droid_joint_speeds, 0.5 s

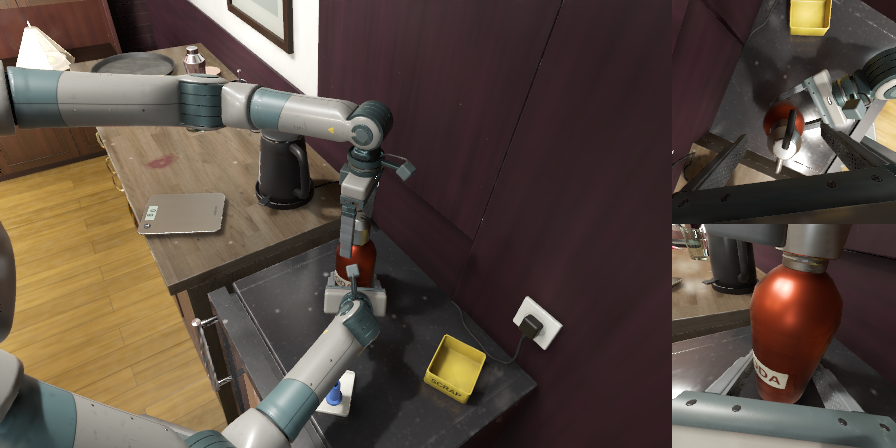R joints 27 14 -28 77 -115 49 -49, 726 -17 51, 45 73 -51, 85 -53 0, 89. L joints 77 3 -74 59 -109 96 2, 721 -19 218, -1 0 -100, -78 -63 0, 128. Torso joints 908. Base. Camera 327 -573 855, 38 63 -68, 87 -49 4

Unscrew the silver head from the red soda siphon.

[0.00, 0.00, 0.00, -0.01, 0.00, 0.00, -0.01, 0.38, 0.05, 0.02, -0.12, 0.02, 0.10, -0.08, -2.02, 0.00, 0.003, 0.000, 0.000, 0.000]
